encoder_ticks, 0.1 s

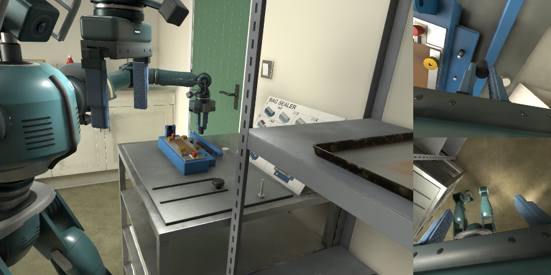R joints 152 36 -120 98 -42 96 -129, 379 -173 383, 0 0 -100, 0 -100 0, 110. L joints 51 97 -54 77 -86 88 116, 320 654 123, 0 1 -100, 72 70 1, 23. Torso joints 362. Base. Camera 577 -549 481, -18 93 -31, 98 21 5
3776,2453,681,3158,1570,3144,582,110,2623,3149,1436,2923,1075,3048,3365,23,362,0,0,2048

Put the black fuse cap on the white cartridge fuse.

3776,2453,681,3158,1570,3144,582,110,2615,3173,1427,2955,1096,3039,3484,0,362,0,0,2048
